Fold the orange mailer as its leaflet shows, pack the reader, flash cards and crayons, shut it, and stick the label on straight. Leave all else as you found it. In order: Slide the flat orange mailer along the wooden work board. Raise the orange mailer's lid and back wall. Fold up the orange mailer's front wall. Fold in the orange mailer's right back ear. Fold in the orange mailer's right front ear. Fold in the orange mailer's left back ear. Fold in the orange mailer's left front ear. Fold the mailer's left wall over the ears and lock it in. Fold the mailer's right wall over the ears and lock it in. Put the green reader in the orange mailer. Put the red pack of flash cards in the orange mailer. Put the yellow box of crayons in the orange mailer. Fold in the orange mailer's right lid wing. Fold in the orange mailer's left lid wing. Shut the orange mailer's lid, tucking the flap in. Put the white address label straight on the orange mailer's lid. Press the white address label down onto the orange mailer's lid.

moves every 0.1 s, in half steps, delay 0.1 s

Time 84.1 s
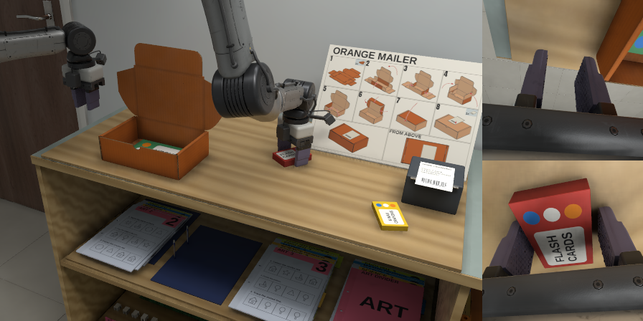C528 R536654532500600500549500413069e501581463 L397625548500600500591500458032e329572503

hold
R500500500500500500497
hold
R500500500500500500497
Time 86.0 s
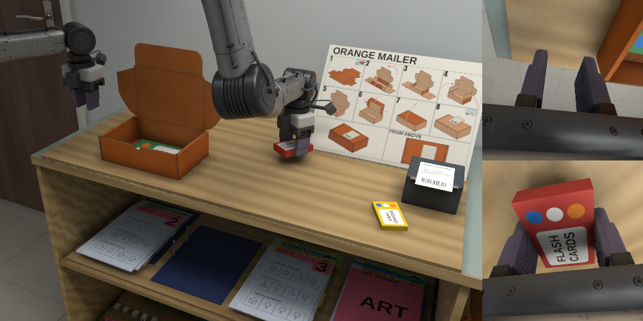C528 R534643531500600500551500414058e500581458 L397625548500600500591500458032e329572503

R448424457500486500500
R443436454500484500500
R434454450500482500500
R424474442500480500500
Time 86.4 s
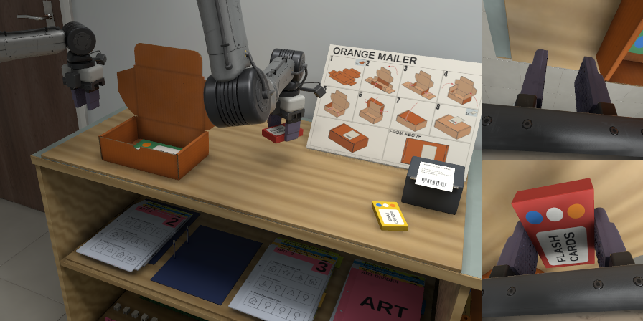C528 R524630523500600500559500420058e496579443 L397625548500600500591500458032e329572503

R417488439498478499500
R416494445500476500500
R414496462499478502500
R411498476499482502500
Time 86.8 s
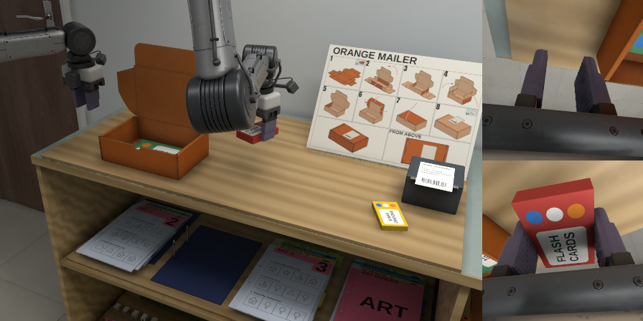C528 R506627510500600500572500431058e489575430 L397625548500600500591500458032e329572503

R409500498500484500500
R405500514500486500500
R405500532500486500500
R405502540499488502500e463518537
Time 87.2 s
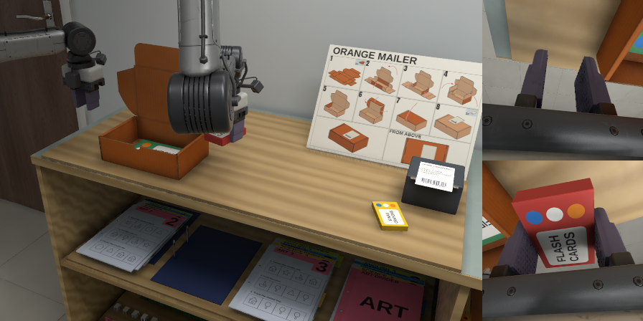C528 R485627511500600500580500440058e479576430 L397625548499600500591500458032e329572503

R404502542499488502500
R404502542500488500500
R404502542500490500500
R404502545500490500500
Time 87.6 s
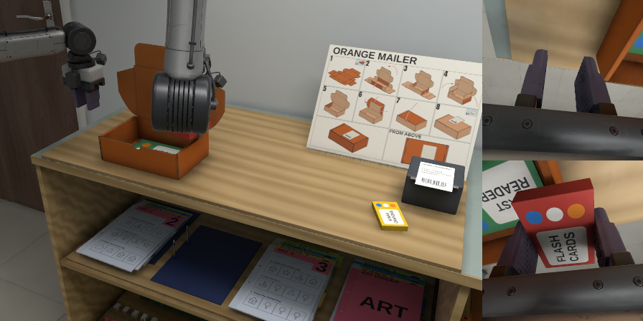C528 R464628520500600500585499447058e470579440 L397625548499600500591500458032e329572503

R404502545500488500500
R405504543502488501500
R415512537501490503500
R432524530499492502500
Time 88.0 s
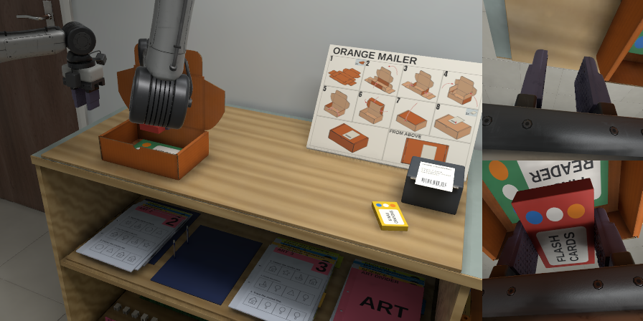C528 R443629530500600500589500455058e459580451 L397625548499600500591500458032e329572503

R457544518500494500500
R479560509
R495570502
R500570500
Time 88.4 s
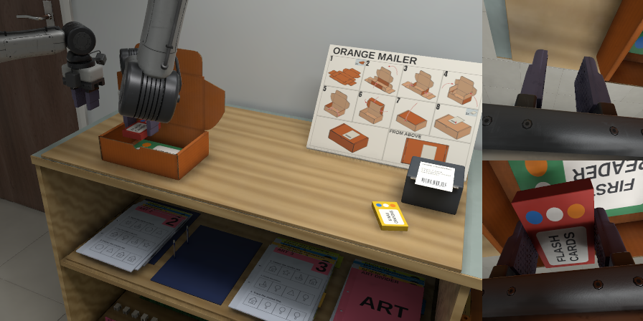C528 R435640533500600500591500458058e457581456 L397625548499600500591500458032e329572503

R501556498
R500540500500500500517
R500522500
hold
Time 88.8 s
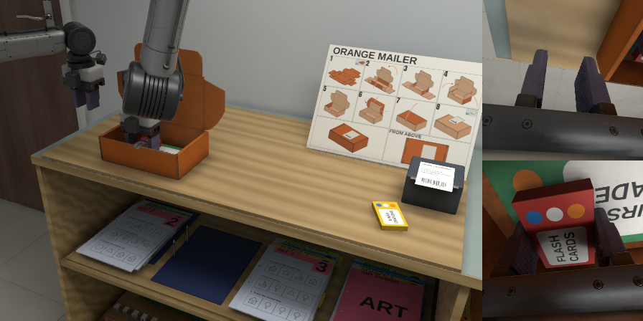C528 R435651533500600500591500458058e458581459 L397625548500600500591500458032e329572503

hold
hold
hold
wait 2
R500454500e505500487
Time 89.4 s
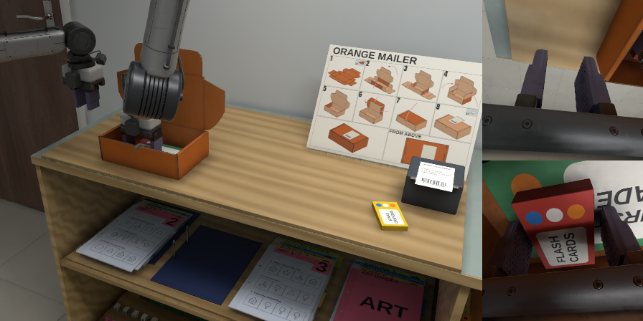C528 R435651533500600500591500458075e458581459 L397625548500600500591500458032e329572503

R503410499
R513404493
R525420486500498500500
R551448472
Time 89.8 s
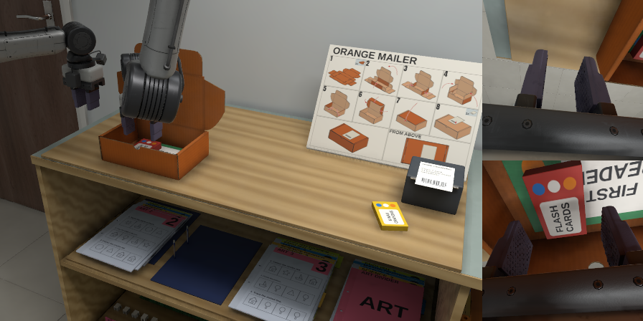C528 R438632532500600500591500458075e458581453 L397625548500600500591500458032e329572503

R575472460500498500500
R589488454500496500500
R596494451498496499500
R597496452498496499500
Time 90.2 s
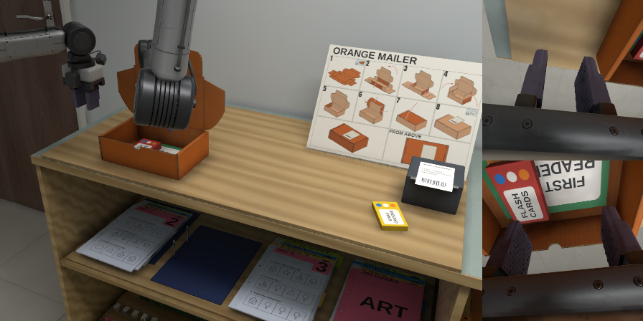C528 R456628522500600500592500461075e470580442 L397625548500600500591500458032e329572503

R596498451500496500500e572486448
R596498451e574480448
R596496451500496500500
R595496452
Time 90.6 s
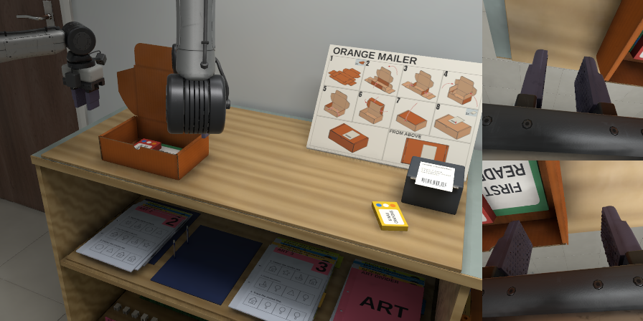C528 R475628513500600500593500463075e486576430 L397625548500600500591500458032e329572503

R596498451500496500500
R596500451500494500500
R597500449498494499500
R595500448498494499500
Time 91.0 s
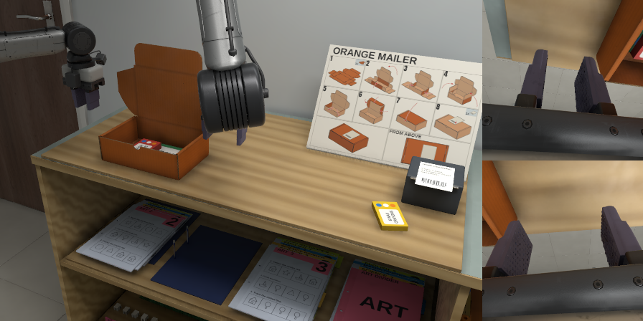C528 R498627500500600500594500467075e501567420 L397625548500600500591500458032e329572503

R594500450501492498500
R594502450501490498500
R595504448500490500500
R595504448500492500500
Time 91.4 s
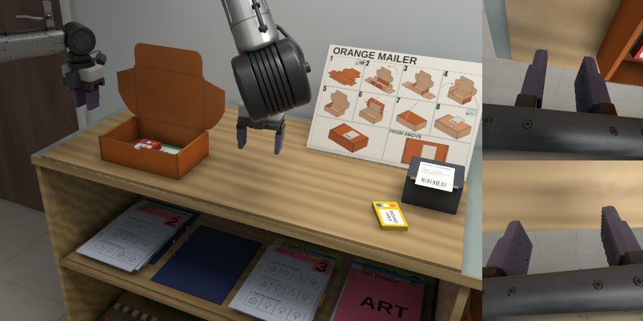C528 R517628491500600500596500473075e515555412 L397625548500600500591500458032e329572503

R593504447500490500500
R593504447500490500500
R595504448500490500500
R594504450500490500500
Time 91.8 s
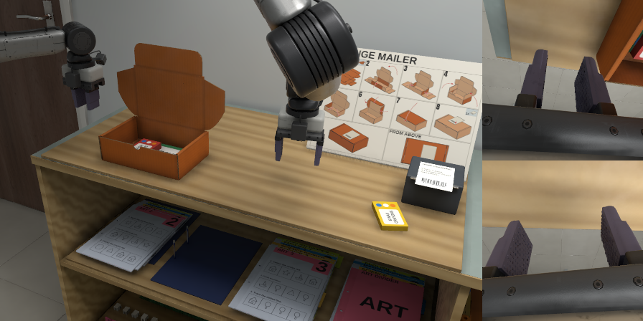C528 R537629479500600500598500480075e527542407 L397625548500600500591500458032e329572503

R592504449498490499500e537456494
R593504447498490499500
R593504447500490500500
R595504448501490498500
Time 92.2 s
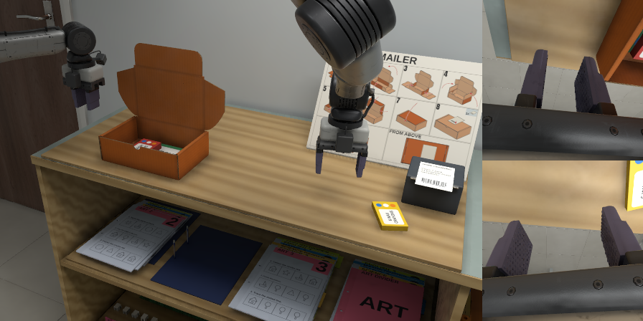C528 R561630466499600500599501488075e535533407 L397625548500600500591500458032e329572503

R595504448501490498500
R593504447500490500500
R587502450498490499500
R554500470
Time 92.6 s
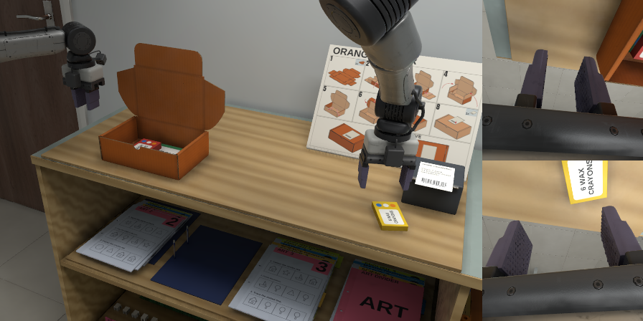C528 R579630456500600500600500495075e542528410 L397625548500600500591500458032e329572503

hold
R497502501500500500500
hold
hold
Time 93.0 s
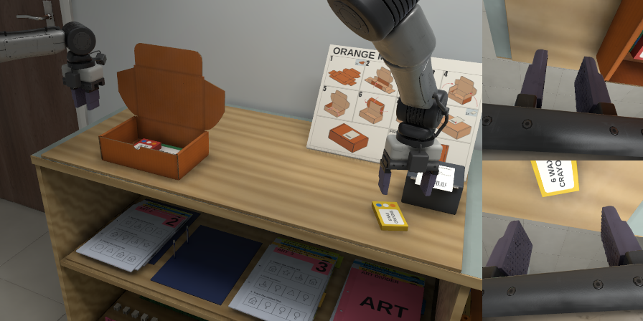C528 R583630453500600500600500497075e542528410 L397625548499600500591500458032e329572503

R498532508
R496562516
R494570520
R496562516
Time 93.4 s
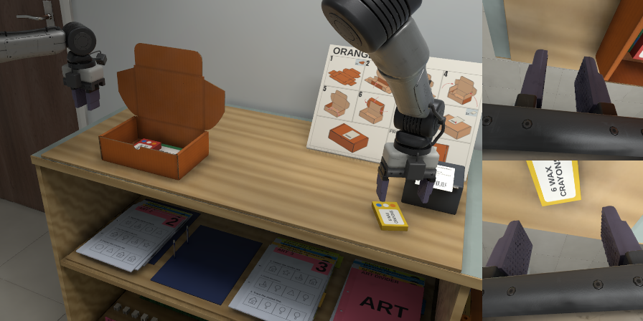C528 R583639455500600500600500497075e540538416 L397625548499600500591500458032e329572503

R499552511
R499544506
R499540502
R500534500
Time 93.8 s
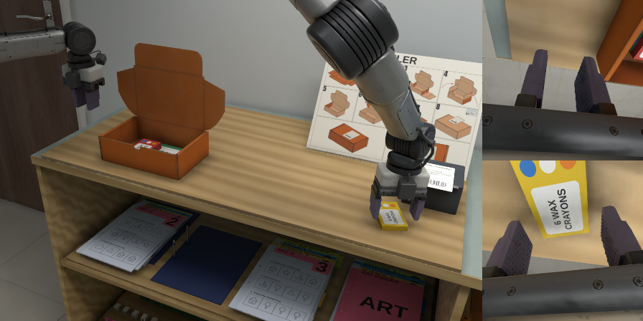C528 R582650458500600500600500497075e537547422 L397625548499600500591500458032e329572503

R500518500
hold
R501500498
R501500498500500500497
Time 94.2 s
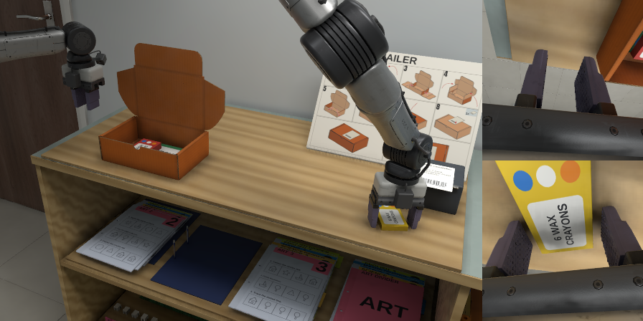C528 R582654458500600500600500497075e537549423 L397625548500600500591500458032e329572503

hold
hold
hold
R500500500500500500497
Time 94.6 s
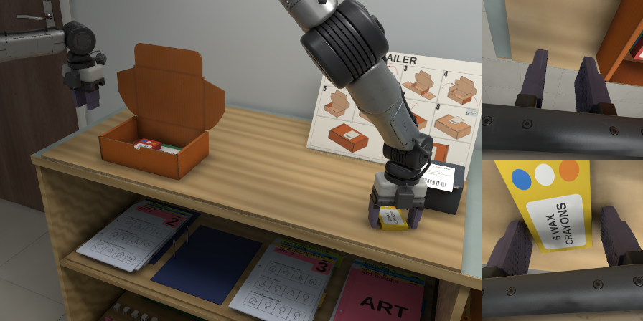C528 R582654457500600500600500497071e537549423 L397625548500600500591500458032e329572503

R500500500500500500497
hold
R500500500500500500497
hold
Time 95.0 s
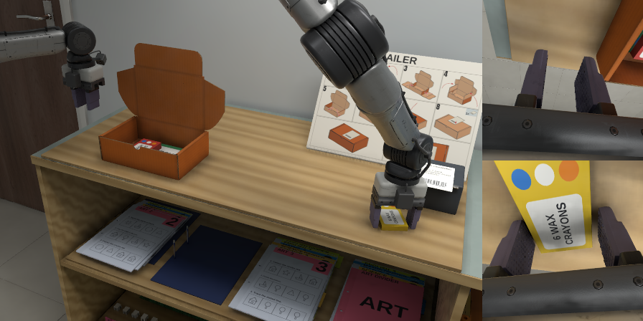C528 R582654457500600500600500497066e537549423 L397625548500600500591500458032e329572503

R499500502500500500497
hold
R500500500500500500497
hold
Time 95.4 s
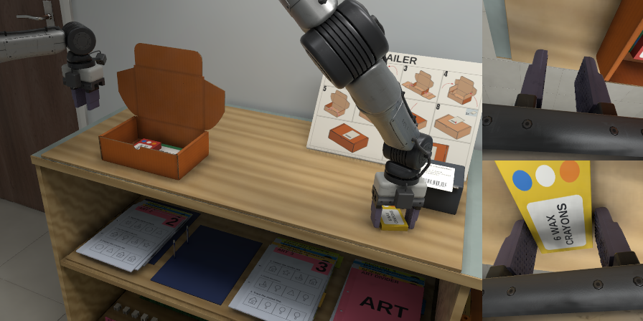C528 R582654457500600500600500497060e537549424 L397625548500600500591500458032e329572503

R500500500500500500497
hold
R500500500500500500497
hold
R500500500500500500497
R500484500
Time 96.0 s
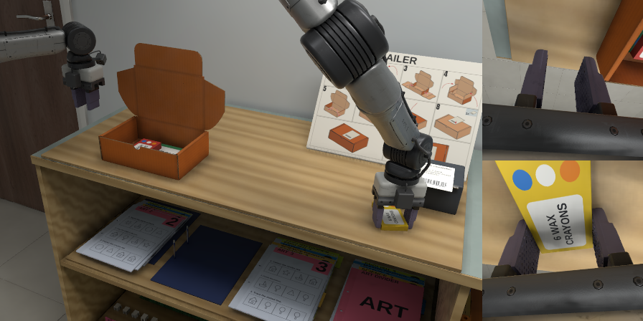C528 R582654458500600500600500497056e537549424 L397625548500600500591500458032e329572503

R500458500
R501454498
R501476498
hold
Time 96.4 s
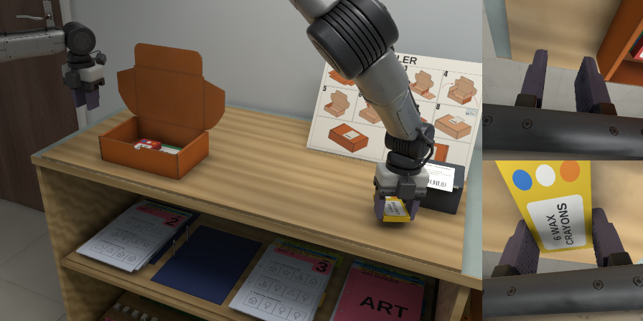C528 R582647457500600500600500497056e539543419 L397625548500600500591500458032e329572503

hold
hold
R469472516500504500500 L505496512503522490528
R436444532500506500500e495462457 L508490524507542481500
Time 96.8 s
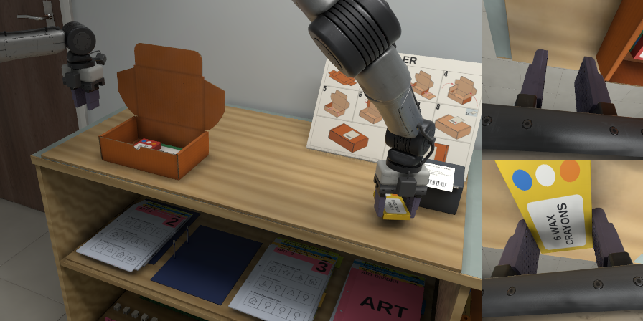C528 R581646458500600500600500496056e539541417 L397625548501600500590499456032e327571505

R419438539500508500500 L508486529509548478500
R419444539500510500500 L508486527509548478500
R420452542500510500500 L511488526509548478500
R416462544502508501500 L511488526508548477500
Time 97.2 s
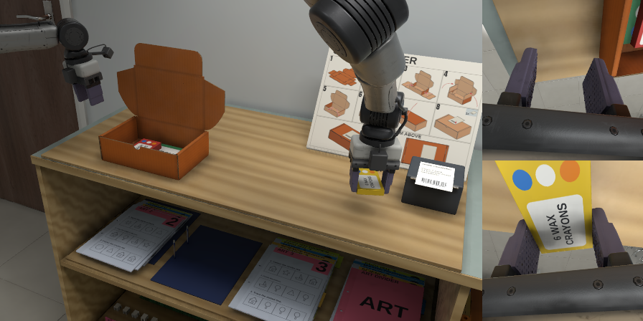C528 R562632467501600500599499489056e536535409 L399622555520598504564490423060e318567516

R409476545502508501500 L508486527508548477500
R406486546500510500500 L508486527509548478500
R405494548499510502500 L509486525509548478500
R407496549501510503500 L509486525507548479500
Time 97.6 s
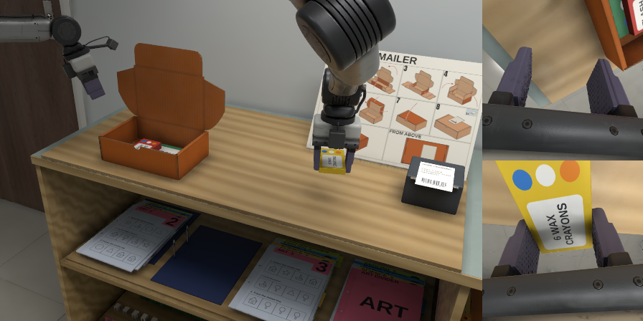C528 R544628476501600500599499483056e529541408 L401619560535594500534487407060e311560529

R405498548502510501500e447556511 L508486524507548479500
R404498547500510500500 L508486524509548478500
R403498548500510500500 L506486523509548478500
R407496549500510500500 L509486523508546477500
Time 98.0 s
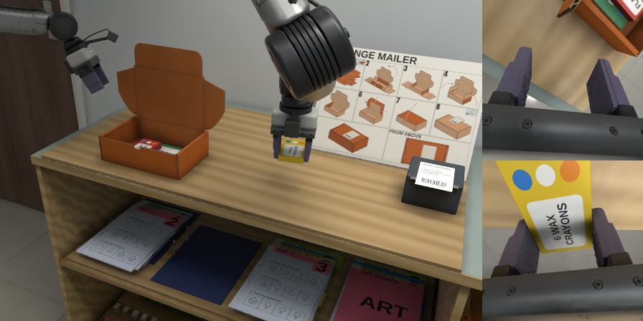C528 R521628488500600500597500474056e517553411 L403616566549586489491492401060e307553543

R405498548500510500500 L515486519507544479500
R404500547500510500500 L518488514507540481500
R404500545501508503500 L530490502506530488500
R404498545501508503500 L544494489505520491500
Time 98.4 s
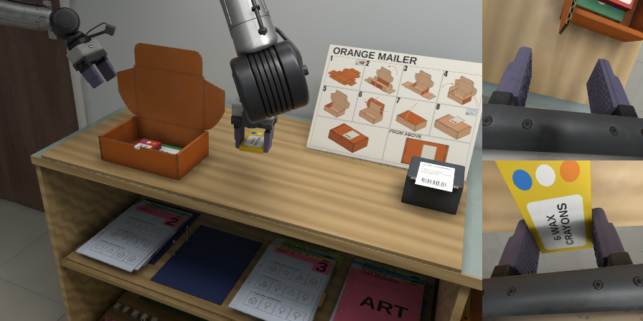C528 R502627497500600500595500468056e504565418 L406613569555580478465499406060e309551551

R405500543500508500500 L559498477501510494500
R403502544500506500500 L568500470
R403504544500506500500 L571500467e553552485
R403504544500506500500 L568498470500500500460e553548485
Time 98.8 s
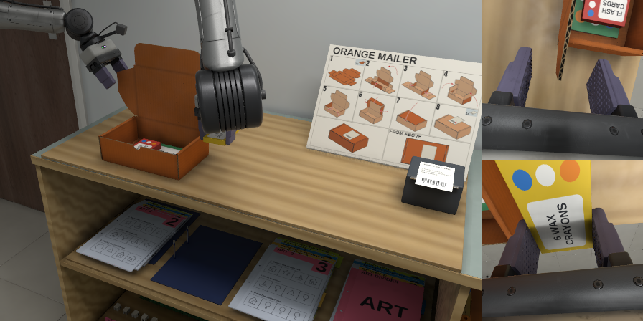C528 R478628509500600500593500462056e488574428 L422613562557579475458501409060e319561550

R404502542500504500500 L541498481500500500460
R405504543500504500500 L513500493500500500460
R413514538502504501500
R428524530501504503500 L498500499500500500460
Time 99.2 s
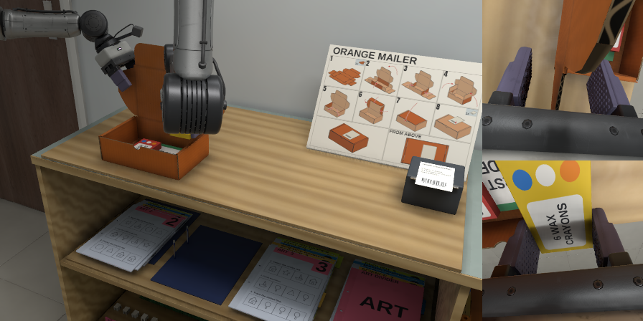C528 R460629517500600500591500460056e473579437 L427613560557579475458502409052e323565549

R456544520 L501500498500500500460
R479562509500500500500 L502500501500500500461
R494570503
R500570500
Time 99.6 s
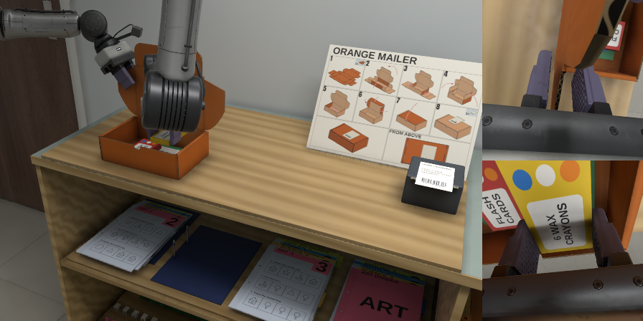C528 R451640520500600500591500458056e469580442 L427613560556579475458502409016e323565549

R502558501
R501540498500500500519
R501520498
R500506500
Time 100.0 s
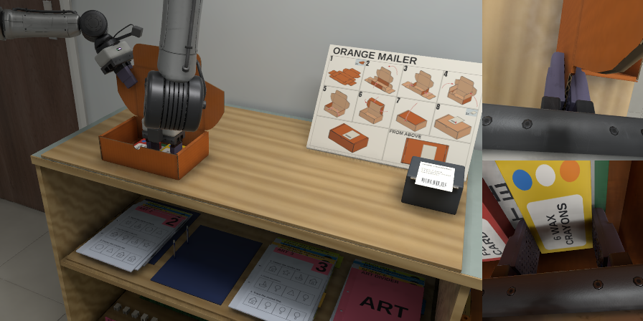C528 R452651520500600500591500458058e469581444 L427613560556579475458501409003e323565549

hold
hold
hold
hold
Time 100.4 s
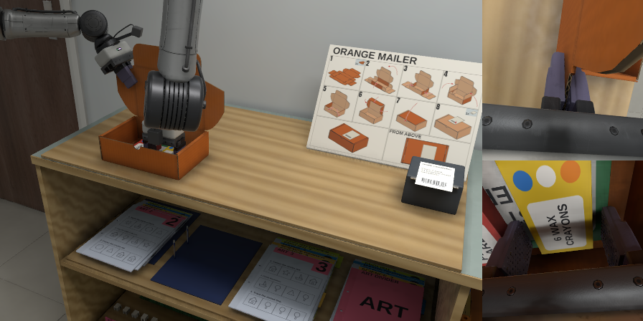C528 R451651521500600500591500458075e469581445 L427613560556579475458501409003e323565549

hold
R500454500
R503410499500500500475
R511402497503494499500
R524414492507486499500
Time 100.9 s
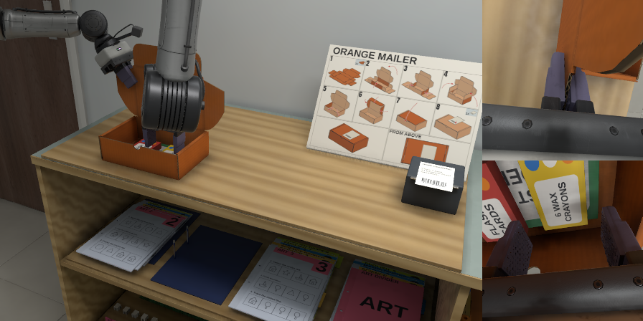C528 R452636520500600501592500460072e469579441 L427613560556579475458501409003e323565549

R551434484514472498500e570490462
R576454476519460499500
R593466474524452497500
R595468473526448498500
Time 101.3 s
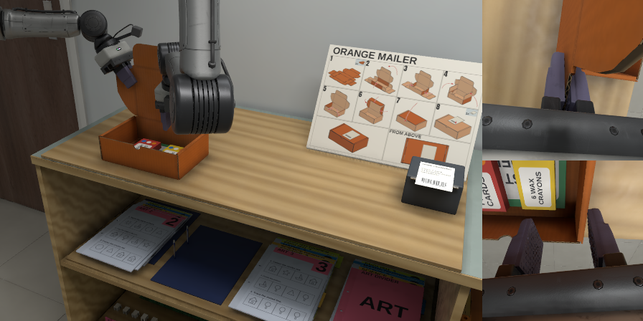C528 R467625516499599515599503487050e489575430 L427613560556579475458501409003e323564549

R592470476528446499500
R587472484527446500500
R574476500525446504500
R561480518523444508500
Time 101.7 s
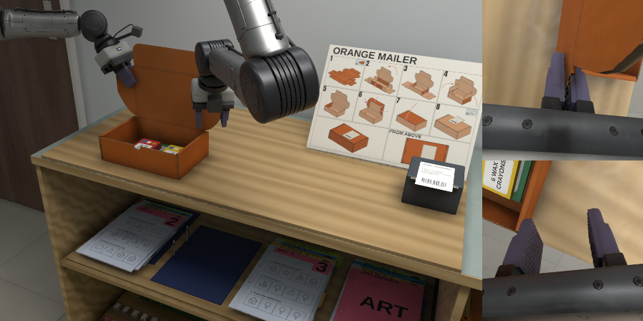C528 R487618513486593534594502534050e520561423 L427613560556579475458501409003e323564549

R545486535521440511500
R535488545518438514500
R532488551518438514500
R531488552519438515500
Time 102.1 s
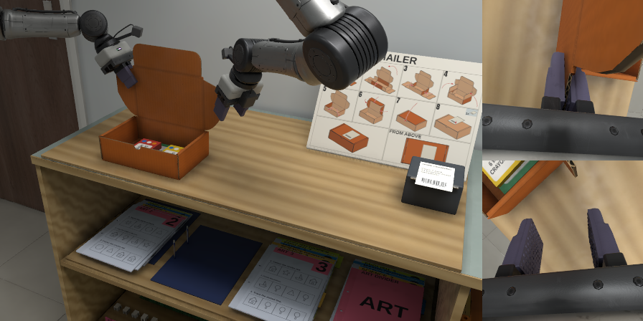C528 R495615523461585534568502573050e543550435 L427613560556579475458501409003e323565549

R530490554518442514500
R527490557514448512500
R510492564509466509500
R488496566504486505500
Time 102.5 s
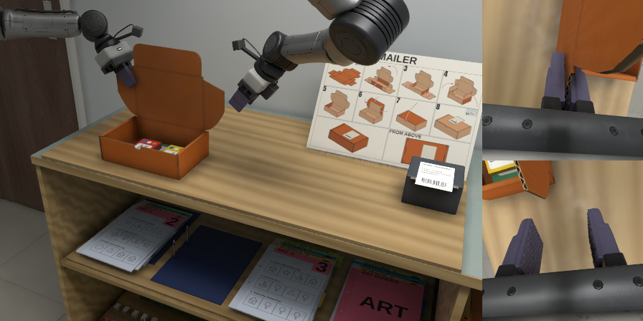C528 R500614535446579527543499590050e551548450 L427613560556579475458501409003e323564549

R464500542
R452500511
R449500476
R452502457
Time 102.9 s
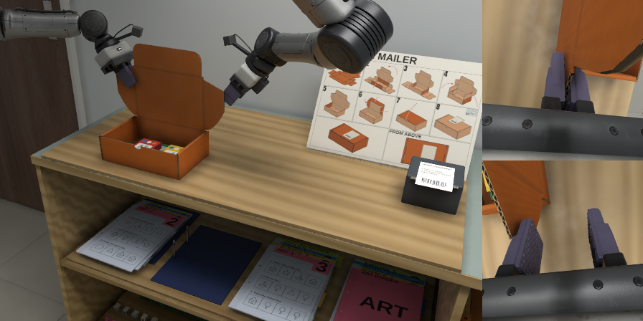C528 R490613537445579527542498591049e547553454 L427613560556579475458502409003e323565549

R446502461
R437500478
R434500506
R438500524499500502460e459544522
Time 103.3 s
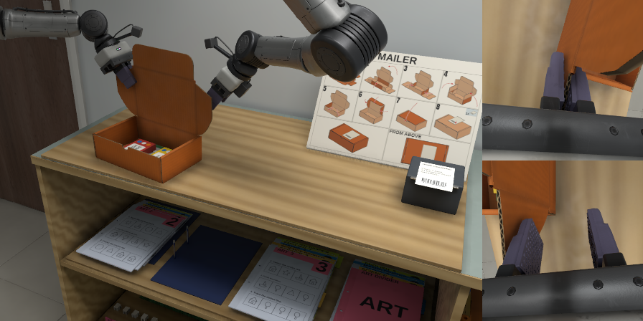C528 R479614534445579527542498591049e543557452 L427613560556579474456501410004e323564549

R461500523499500502460
R486502509500500500460
R501502503
R503500504500500500460
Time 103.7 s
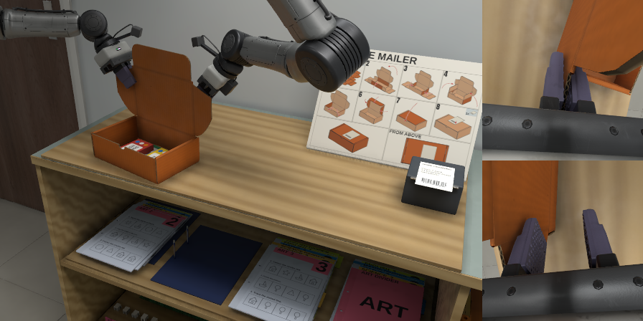C528 R474614537445579527542499591032e539561455 L427613560556579474457501410004e323564549

hold
R503500504
R503500504
hold
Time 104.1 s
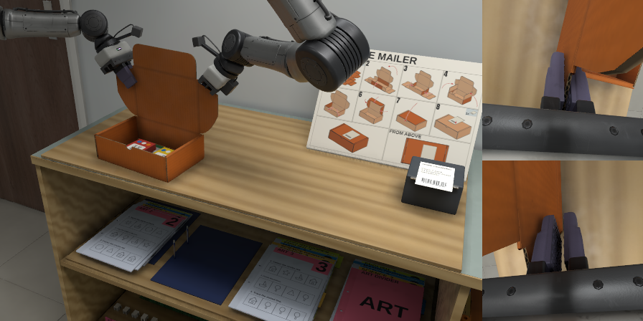C528 R474614538444579527542499591000e539561455 L427613560556579475457501410003e324564549

hold
hold
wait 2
R525496508500500500520
R550492517500500500540 L500500500500498500523
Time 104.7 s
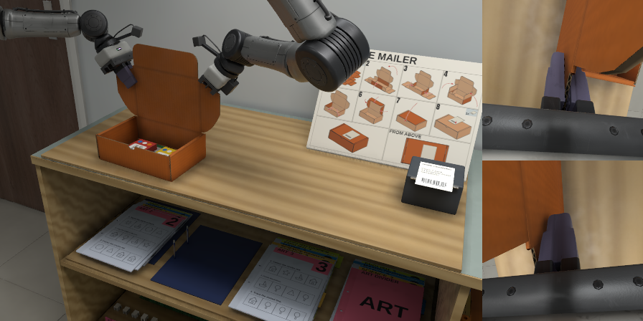C528 R476613538444579526542499591000e540561455 L427613560556579475457501410003e324564549

R565492518500500500540
R563498513500500500540
R564504511500500500540
R563506508500500500540 L503498499
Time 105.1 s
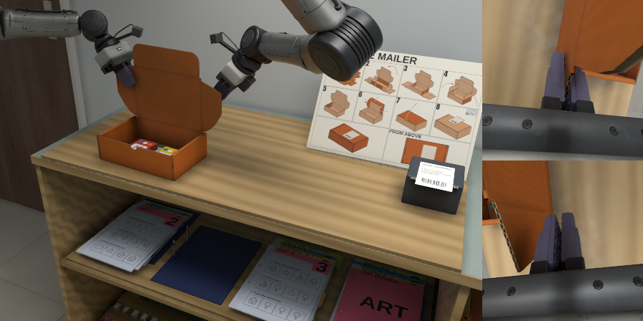C528 R490613541444579526542499591017e546555456 L427613560556579475458501409012e323564549

R542504506500500500533 L509484496497500494500
R515502501 L515470492495500488500
L515466492494500486500
L516468490494500486500
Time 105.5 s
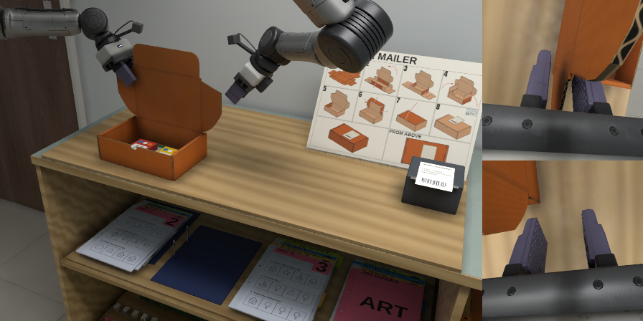C528 R496613542444579526542499591049e548553456 L429608559561575473458501409026e323564549

L512480495496500491500
hold
hold
L500500500500500500474
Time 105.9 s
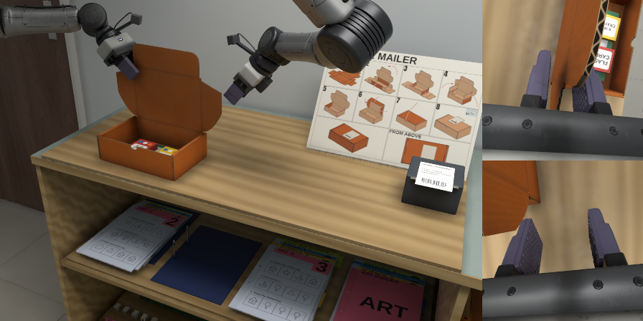C528 R496613542444579526542499591050e548553456 L431605558564571471458501409026e323564549

hold
hold
hold
hold
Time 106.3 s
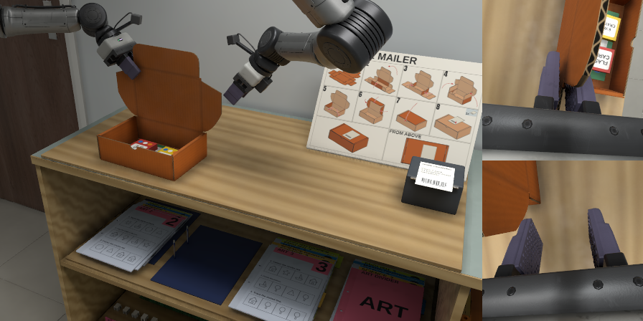C528 R496613542444579526542499591050e548553456 L431605558564571471458501409003e323564549

hold
R500500500
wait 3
R483500480
R467502460
